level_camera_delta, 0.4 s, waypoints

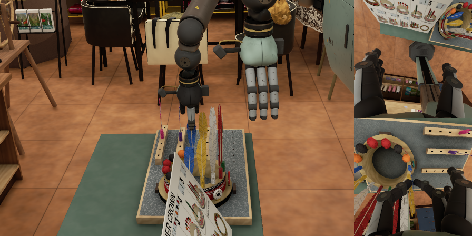R 9 728 1400, 1 99 11, -3 -11 99, 1, tips 0 -11 144, 23 78 144, 0 8 147, -23 79 145. L 155 469 1012, 0 100 0, -5 0 100, 126, tips 0 76 145, 23 -74 147, 0 -74 147, -23 -74 147. Base. Camera 1727, -2 45 89, 100 5 0

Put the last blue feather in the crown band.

R500494500500500500511t500493500i500521488m500506500r500519488 L500500500 B500500500
